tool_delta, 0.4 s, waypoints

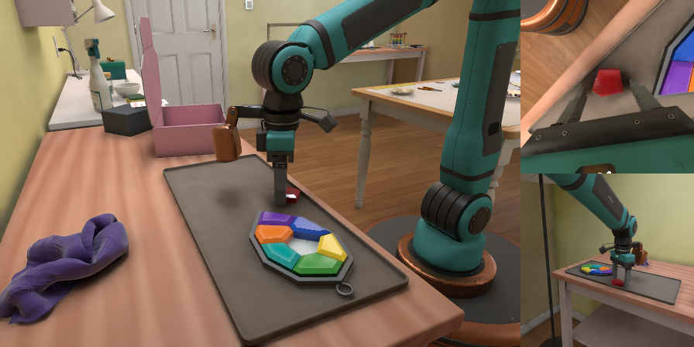R 36 301 615, 0 100 0, -9 0 -100, 78. Camera 326, -1 40 91, 100 1 0

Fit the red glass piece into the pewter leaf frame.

R500500500500500499472
